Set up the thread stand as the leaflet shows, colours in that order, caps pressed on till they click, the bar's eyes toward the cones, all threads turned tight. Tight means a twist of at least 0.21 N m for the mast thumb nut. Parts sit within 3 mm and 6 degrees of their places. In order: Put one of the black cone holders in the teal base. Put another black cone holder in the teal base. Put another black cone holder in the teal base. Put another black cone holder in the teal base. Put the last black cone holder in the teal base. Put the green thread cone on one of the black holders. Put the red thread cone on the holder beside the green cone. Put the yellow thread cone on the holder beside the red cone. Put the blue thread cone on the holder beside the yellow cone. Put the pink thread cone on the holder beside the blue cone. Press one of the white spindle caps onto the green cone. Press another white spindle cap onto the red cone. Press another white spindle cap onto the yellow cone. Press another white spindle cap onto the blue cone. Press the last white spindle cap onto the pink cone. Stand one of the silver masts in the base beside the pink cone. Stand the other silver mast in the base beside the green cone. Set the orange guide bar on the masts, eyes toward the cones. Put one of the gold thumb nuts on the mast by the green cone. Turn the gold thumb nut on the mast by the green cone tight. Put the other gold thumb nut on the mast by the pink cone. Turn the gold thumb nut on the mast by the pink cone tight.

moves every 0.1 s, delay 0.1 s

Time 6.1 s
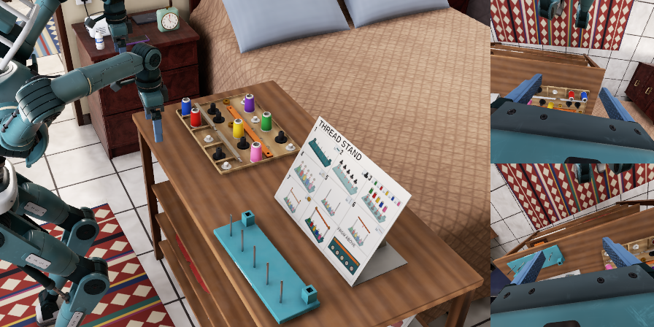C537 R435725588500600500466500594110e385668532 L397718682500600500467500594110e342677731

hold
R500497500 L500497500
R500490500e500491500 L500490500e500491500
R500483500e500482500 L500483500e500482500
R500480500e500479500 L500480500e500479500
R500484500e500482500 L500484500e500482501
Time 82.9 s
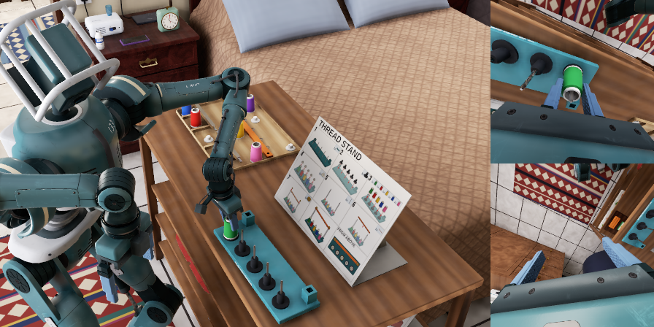C537 R443716445500600500542500591110e368659441 L487789562515598511443499583046e490712627

hold
hold
L500495500
L500487500
L500477504
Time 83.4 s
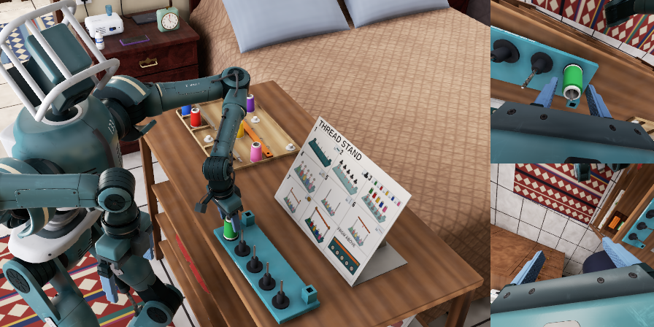C537 R443716445500600500542500591110e368659441 L487786562515598511444500583054e490711628

L500468511
L500469522499495500500
L499478535498487501500
L499489546498482501500
L498497552498481501500
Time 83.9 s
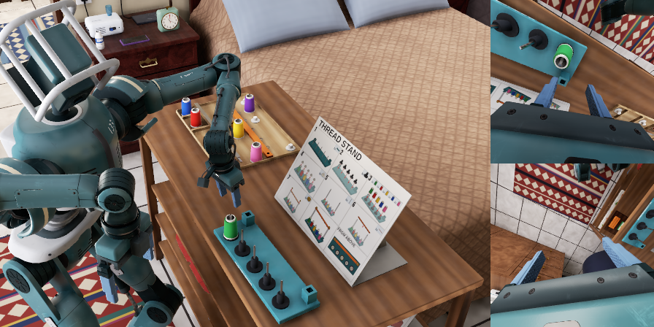C537 R443716445500600500542500591110e368659441 L487773580512599510428501570054e480707646

L498501554499481501500
L498502554499482501500
L498502555499482501500
L498501555499482501500
L497502555500482501500e444513527
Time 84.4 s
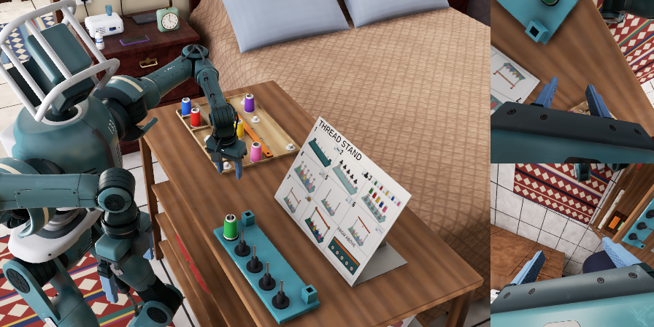C537 R443716445500600500542500591110e368659441 L486773607507599510410502544054e452714670

L495502555500482501500e444516521
L493502554500481501500
L491502554500481501500
L490502554500482501500
L489501554501482501500e456510502
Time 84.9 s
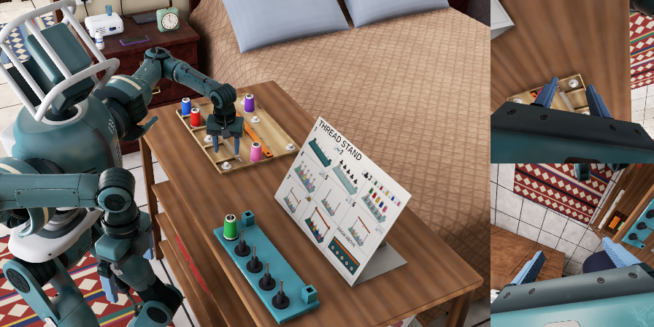C537 R443716445500600500542500591110e368659441 L482775637501599510400500510054e422721678

L487501553501481501500
L485501552501481501500
L483501552501482501500
L482502551501482501500e472505495
L481502551502482501500e476503495
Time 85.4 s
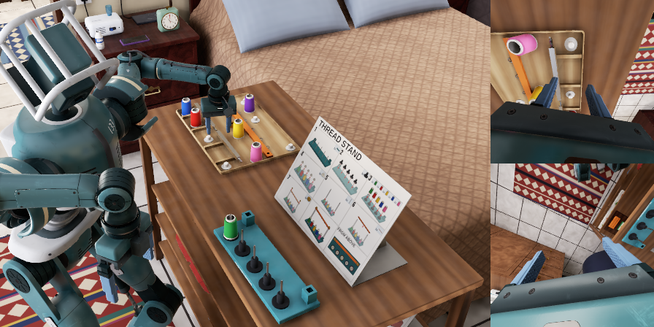C537 R443716445500600500542500591110e368659441 L472776669495599510404498471054e402724676

L480501550502482500500e478489496
L479501550502482500500e481485497
L478501551502482501500e486493497
L478501550502483501500
L478501549503482501500
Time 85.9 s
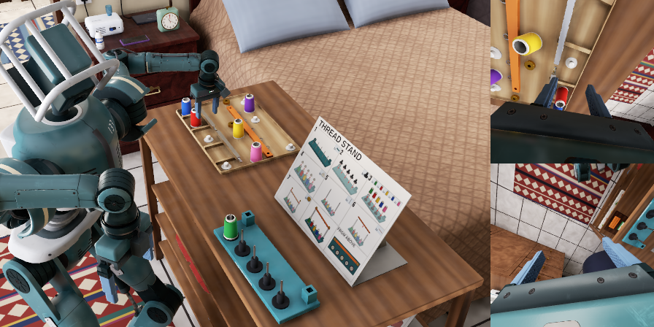C537 R443716445500600500542500591110e368659441 L462776694491599510418498443054e393720674

L480501545503484501500
L484502538502486500500
L488504527502489500500
L493507515502493501500
L497507506501496501500
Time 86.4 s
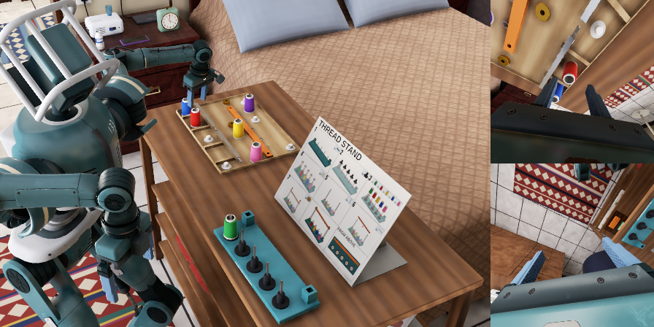C537 R443716445500600500542500591110e368659441 L454779713486598511435499424054e393719674

hold
L500501500
hold
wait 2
L499509501500500499500
L498518503
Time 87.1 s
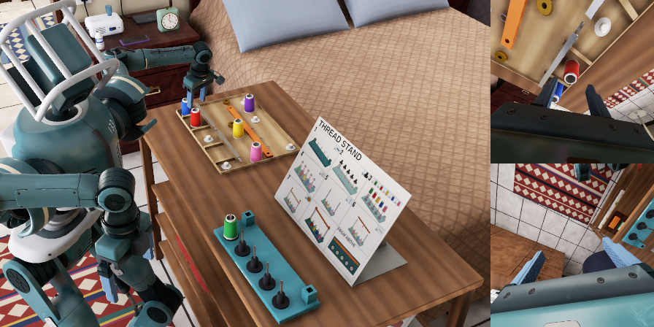C537 R443716445500600500542500591110e368659441 L454780713486598511435500424054e393720674

L497526504e501512499
L497529504
L497523503
L498515502
L499507501
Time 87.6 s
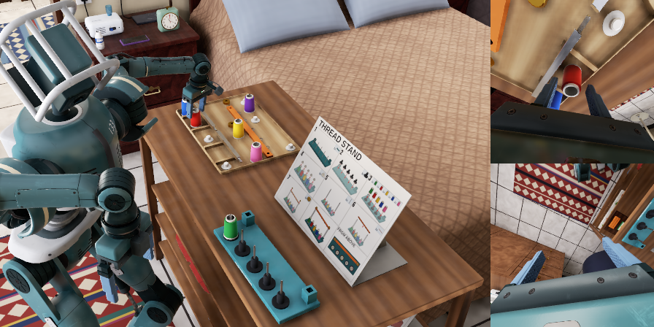C537 R443716445500600500542500591110e368659441 L452793715487599511435500424054e393725674

L500502500
hold
L500500500500500500477
hold
hold
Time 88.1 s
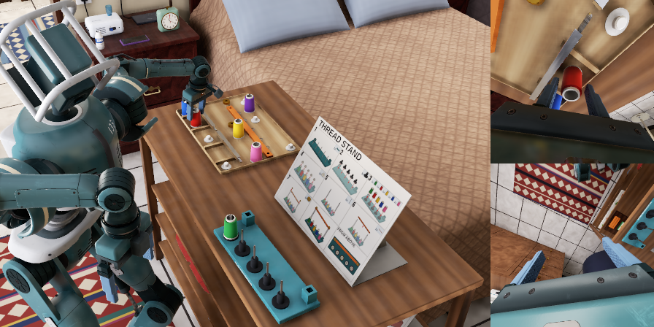C537 R443716445500600500542500591110e368659441 L452794715487599511435500424041e393725674

hold
hold
hold
L500500500500500500496
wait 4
L500491499
L501482498
L503473492500501500500
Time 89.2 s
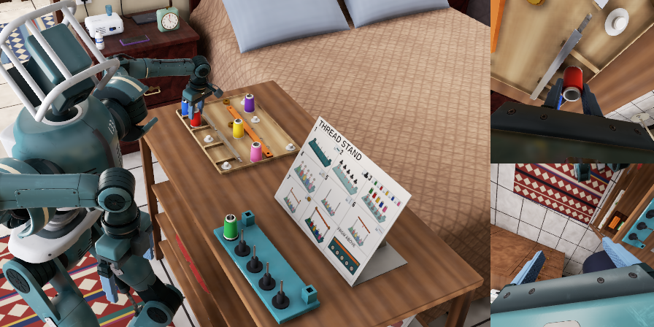C537 R443716445500600500542500591110e368659441 L452791714487599511435500424035e393724674

L507468483499504500500
L513474471499508500500
L519483461499512499500e500499500
L522490455498514499500
L522494452498514500500
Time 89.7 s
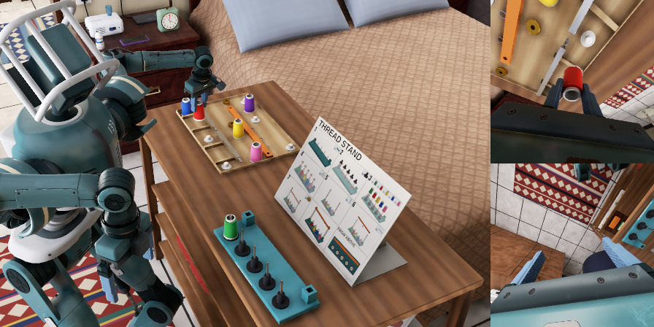C537 R443716445500600500542500591110e368659441 L459778700490599512425500434035e392720674

L522495451498514500500
L522495451498514499500e515501504
L522494452499513499500e518502505
L522494452499513499500e523502505
L521495451499514500500e528501505
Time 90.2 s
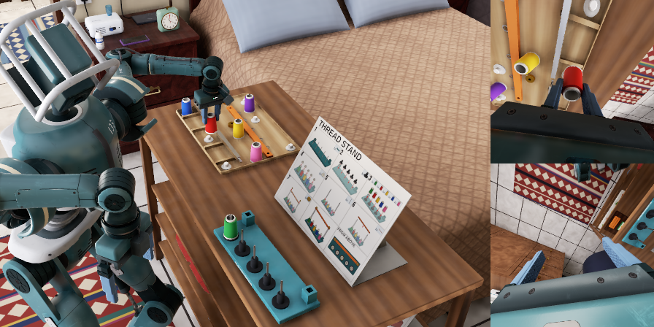C537 R443716445500600500542500591110e368659441 L471775673494599512410500456035e401720676

L520495450499514500500
L519495450499514500500
L518494450499514499500
L517494449499514499500
L515495449499514500500e545498497
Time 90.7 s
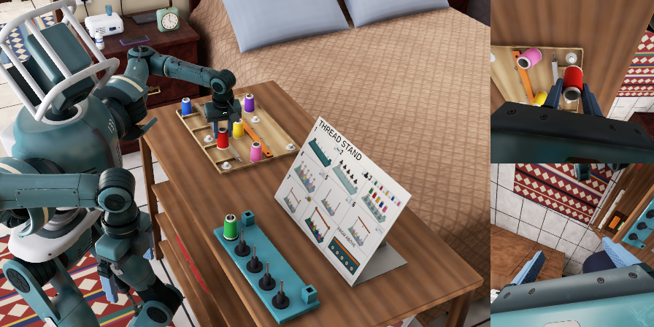C537 R443716445500600500542500591110e368659441 L481772645498599513402500482035e421718678

L514495449499514500500
L513494448499514499500
L512494448500514499500
L510494448500514500500
L509494447500514500500
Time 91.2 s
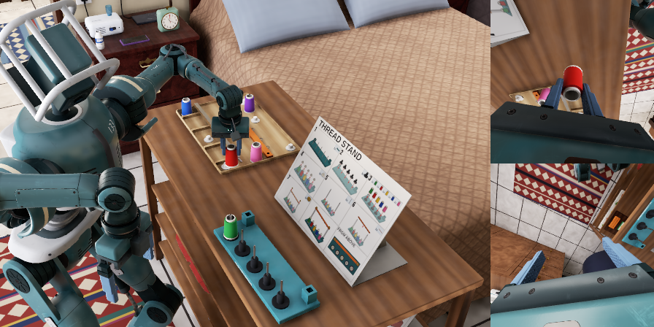C537 R443716445500600500542500591110e368659441 L488769616502599513400500509035e449714671

L508494447500514499500
L507495447500514499500
L506494447500513500500e545488461
L505494447500513500500e541487458
L505494447500514499500e537489453
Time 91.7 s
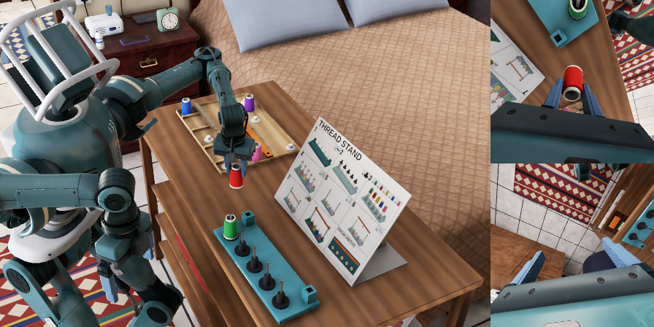C537 R443716445500600500542500591110e368659441 L492766587505599513406501535035e476707651

L504495447501514499500e533490451
L504494447501514500500
L505494447501514500500
L504495450500513500500
L503498460500511499500
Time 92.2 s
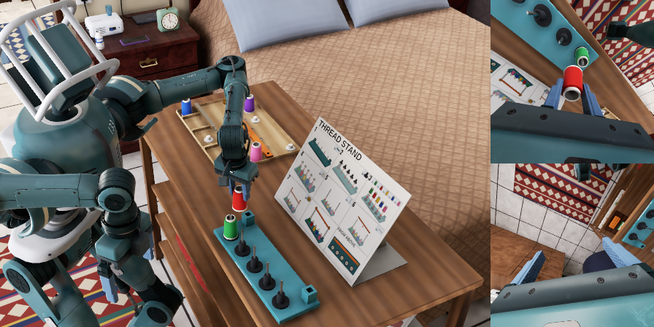C537 R443716445500600500542500591110e368659441 L494763557509599513419500558035e491703623

L502502472501509499500
L502507484500507500500
L501511493500505500500
L500508498
L500503500
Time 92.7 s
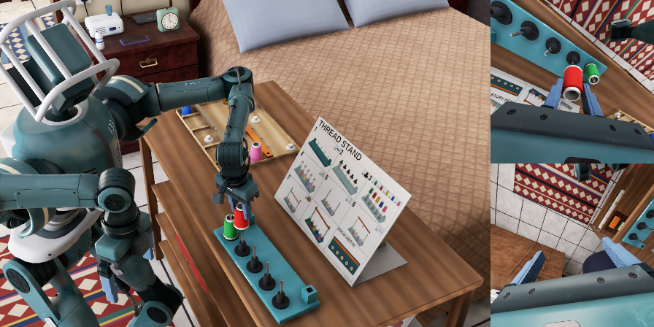C537 R443716445500600500542500591110e368659441 L495766546512598513428500569035e493705614

hold
hold
hold
L501510501e500500500
L501521501
L501528501500500499500
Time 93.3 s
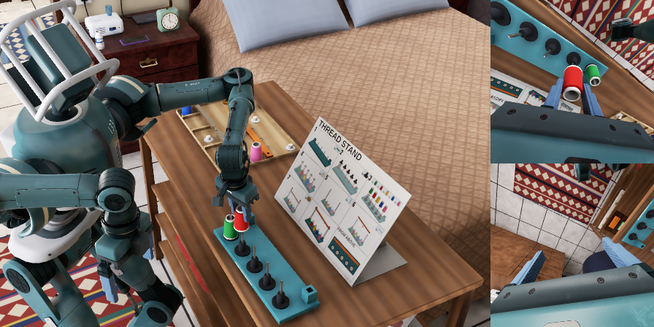C537 R443716445500600500542500591110e368659441 L495769546512598513427500569035e493706614

L500530500
L500524500
L500518500
L500516500
L500516500
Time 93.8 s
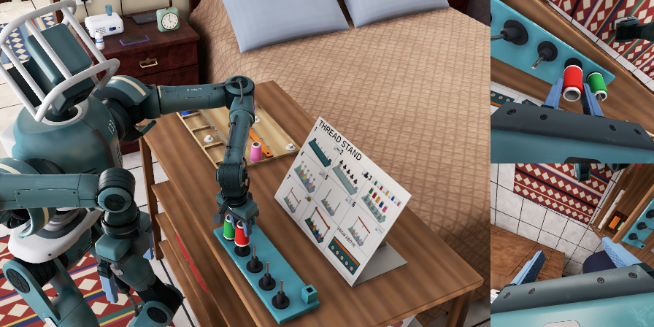C537 R443716445500600500542500591110e368659441 L496782547513598513427500569035e494712613

L500515500
L499513500
L500508500
hold
hold
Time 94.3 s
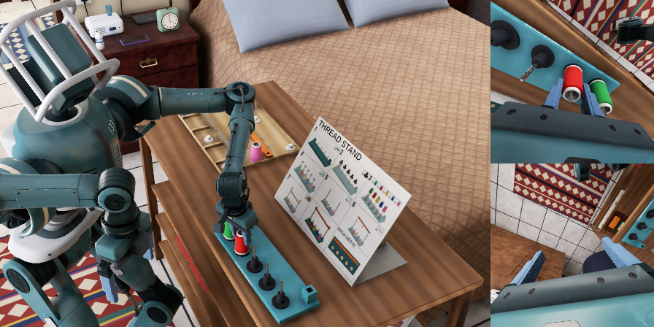C537 R443716445500600500542500591110e368659441 L496789547513598513427500569035e494715612

L500500500500500500519
hold
hold
hold
hold
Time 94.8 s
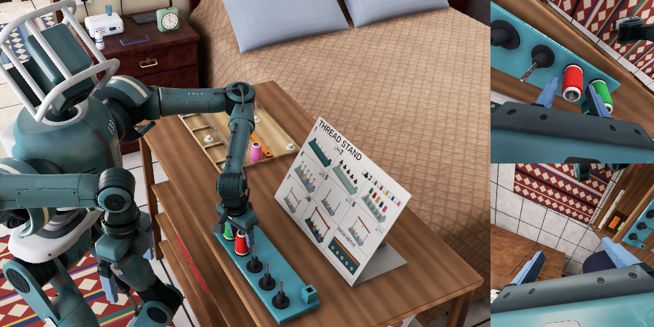C537 R443716445500600500542500591110e368659441 L496789547513598513427500569054e494715612

hold
L500498500
L500491500
L500483501
L501473506e498484509
L503467514e496480517
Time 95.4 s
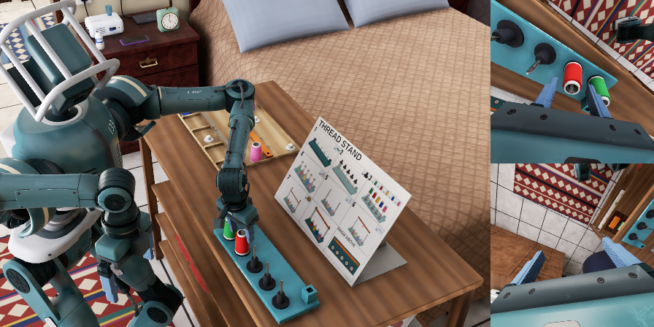C537 R443716445500600500542500591110e368659441 L496779548513598513427501569054e493711614

Re500499499 L505472527500500501500e493486531
L506482539499501502500e488494541
L508493547e483499548
L509501551499500501500e478501549
L509502552499500502500
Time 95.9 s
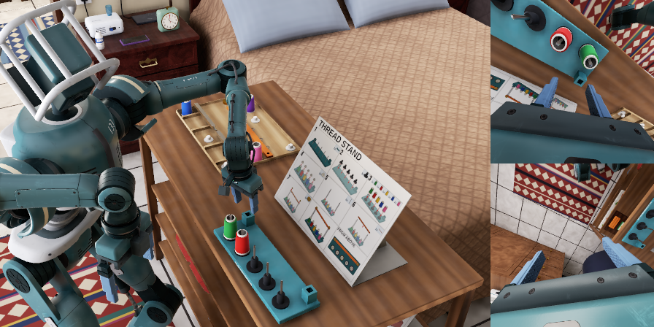C537 R443716445500600500542500591110e368659441 L500773569511599511428500569054e485708637

L509501552499501502500
L509502553
L507502552499500501500
L506502552499500502500
L505502553
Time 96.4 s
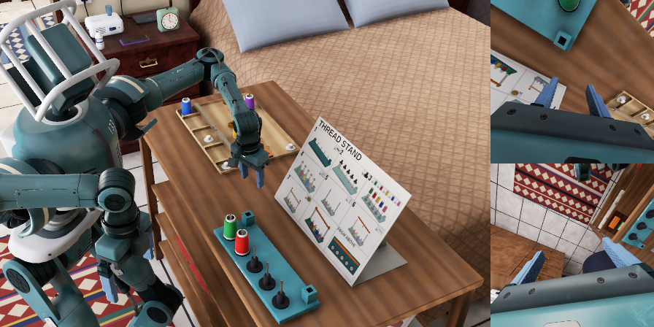C537 R443716445500600500542500591110e368659441 L504774598508599508429500570054e466711661

L503502553500501501500
L502502553499501501500
L500502553499500502500
L498502553499500502500
L496501553e464508512
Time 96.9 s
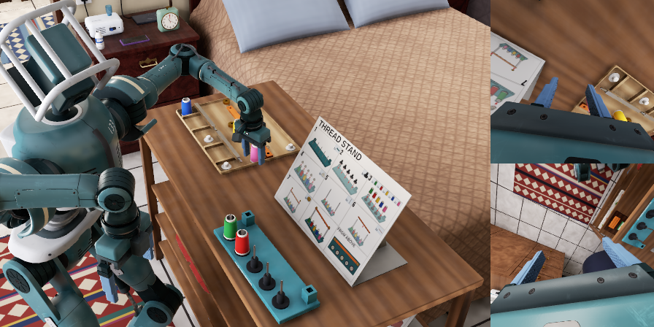C537 R443716445500600500542500591110e368659441 L505775628506600506429500571054e444714674

L494501553499501501500
L493502552
L492502552500500502500
L490502552499500502500
L489502552499501501500e474506503
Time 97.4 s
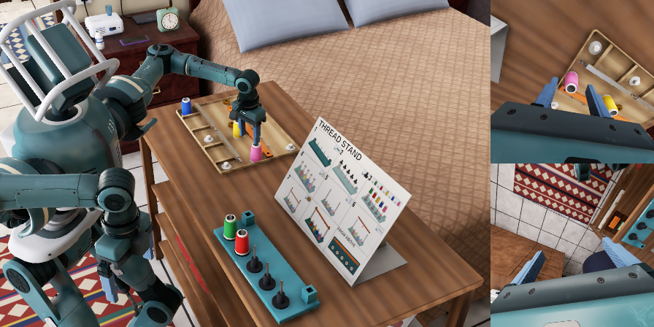C537 R443716445500600500542500591110e368659441 L501776657503600503430500571054e427717678

L488501552499501501500e478505502
L488501551e483502501
L488502551500500502500e487503500
L489502550499501502500
L490502543
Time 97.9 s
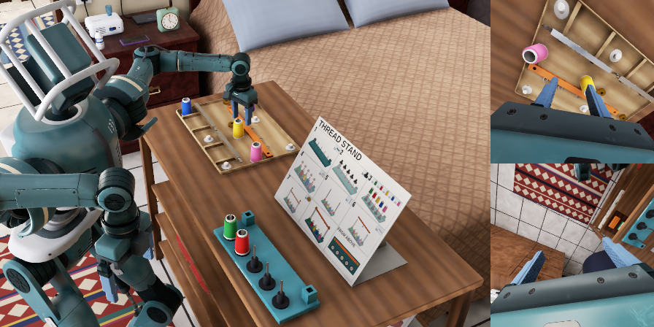C537 R443716445500600500542500591110e368659441 L494777686501600501431500572054e418719678

L492502533500500501500
L495505519
L498508508
L500506503
L501502501500500500500
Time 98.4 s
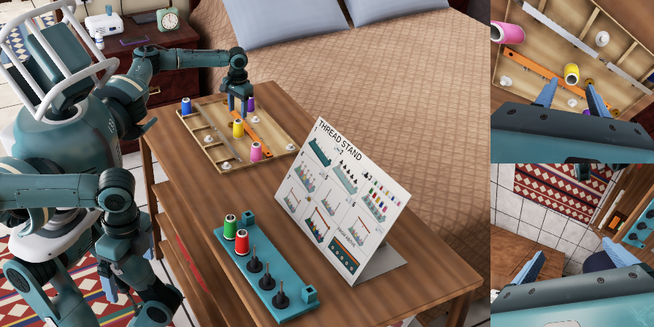C537 R443716445500600500542500591110e368659441 L492780696500600500431500572054e418719678

hold
hold
hold
L500509500
L500518500499500499500
L501524500
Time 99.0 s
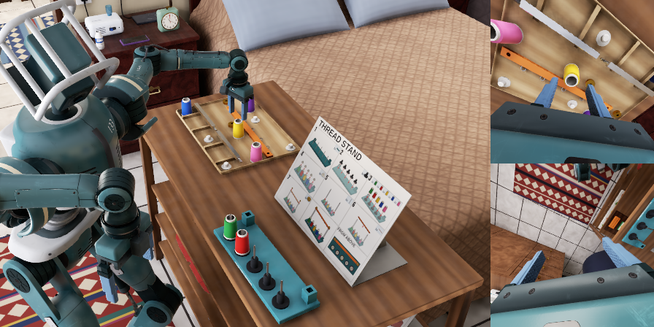C537 R443716445500600500542500591110e368659441 L492785696501600499431501572054e419719678

L501527500
L501522500
L500515500
L500507500
hold
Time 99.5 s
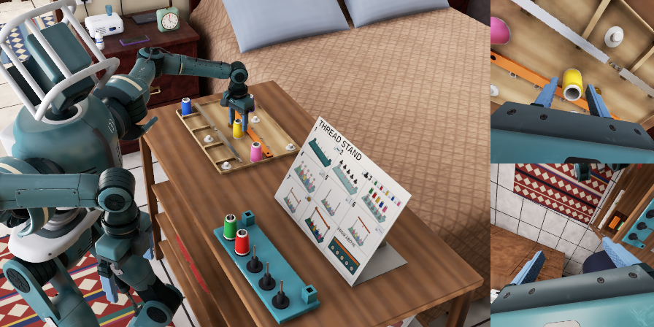C537 R443716445500600500542500591110e368659441 L492794696501600499431501572054e421720678

L500500500
L499500500500501500477e498504500
hold
hold
hold
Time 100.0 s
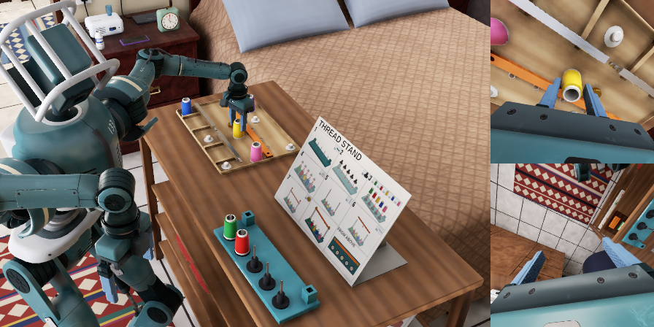C537 R443716445500600500542500591110e368659441 L492794696501600499431501573036e420721678

hold
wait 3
L501492500
L501483498
L500472493
L501466485500499500500
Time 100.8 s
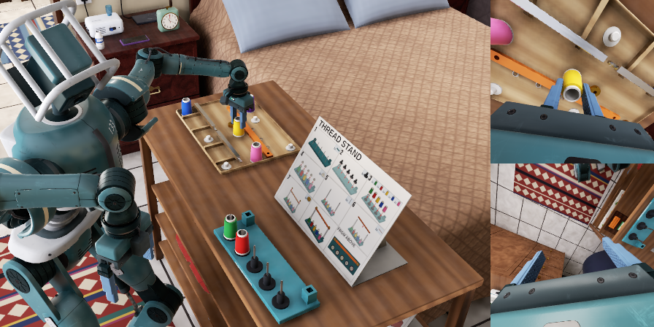C537 R443716445500600500542500591110e368659441 L492789695501600499432501573035e419720678

L502469473
L503477461e496500500
L504485453e500501500
L504490450e503500500
L504493448500499500500e507499500
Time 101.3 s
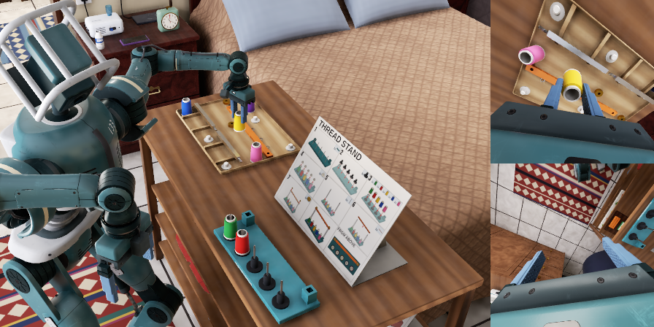C537 R443716445500600500542500591110e368659441 L493775676501600500431501572035e418719678

L504493448e511498500
L504494448e517499499
L504493448e521500498
L504493448
L504493448
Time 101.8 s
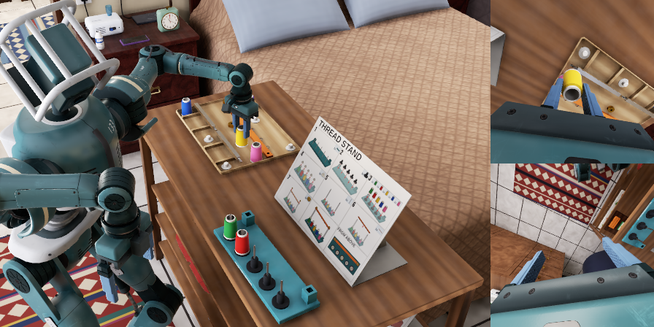C537 R443716445500600500542500591110e368659441 L495771647501600500430500572035e428718678

L504493448499499500500
L504493448
L504493448
L504493448
L504493448
